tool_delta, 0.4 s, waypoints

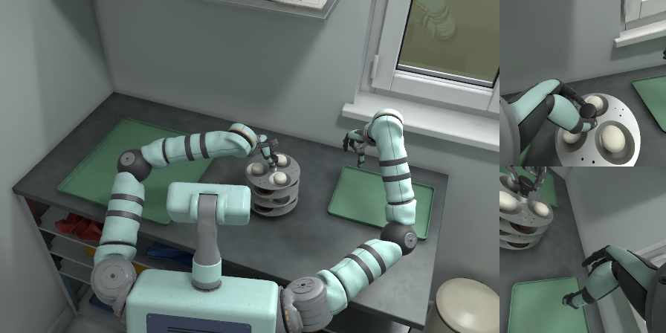R 296 958 1068, 0 100 0, -39 0 92, 42, tips 12 2 104, 13 76 105, 5 36 62. L 63 967 1071, 48 88 0, 2 -1 -100, 15, tips 13 -19 104, 13 -56 105, 6 -36 60. Base. Camera 1155, 0 68 73, 100 0 0

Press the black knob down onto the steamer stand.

R500500500500500500499t500500500i500500500m500500500 L501500497500500500486t501488498i501511497m500500496 B500500500
